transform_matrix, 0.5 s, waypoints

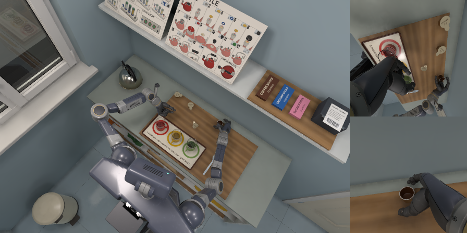R 763 -52 847, 31 60 -74, 92 -39 6, 83, tips 15 -1 124, 24 94 126, 6 100 124, -10 41 61, -22 39 56. L 543 242 1031, 40 -85 -34, 15 -31 94, 13, tips 15 -27 124, 15 -67 125, 6 -44 74, -10 -40 66, -21 -39 60. Base. Camera -9 -112 2347, 36 22 -91, 61 -79 5
right matrix: 0.253 0.917 0.308 0.763 0.700 -0.393 0.597 -0.052 0.669 0.065 -0.741 0.847; gripper: 0.083; thumb: 0.015 -0.001 0.124; index: 0.024 0.094 0.126; middle: 0.006 0.100 0.124; ring: -0.010 0.041 0.061; little: -0.022 0.039 0.056
left matrix: 0.906 0.147 0.397 0.543 0.424 -0.309 -0.851 0.242 -0.003 0.939 -0.343 1.031; gripper: 0.013; thumb: 0.015 -0.027 0.124; index: 0.015 -0.067 0.125; middle: 0.006 -0.044 0.074; ring: -0.010 -0.040 0.066; little: -0.021 -0.039 0.060
base: 0.000 0.000 0.000

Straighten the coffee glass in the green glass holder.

right matrix: 0.252 0.917 0.308 0.762 0.699 -0.393 0.597 -0.056 0.669 0.065 -0.740 0.859; gripper: 0.093; thumb: 0.015 -0.007 0.124; index: 0.023 0.101 0.126; middle: 0.006 0.100 0.125; ring: -0.010 0.041 0.065; little: -0.021 0.039 0.059
left matrix: 0.906 0.147 0.397 0.543 0.424 -0.310 -0.851 0.243 -0.003 0.939 -0.343 1.031; thumb: 0.015 -0.026 0.124; ring: -0.010 -0.040 0.065; little: -0.021 -0.039 0.059
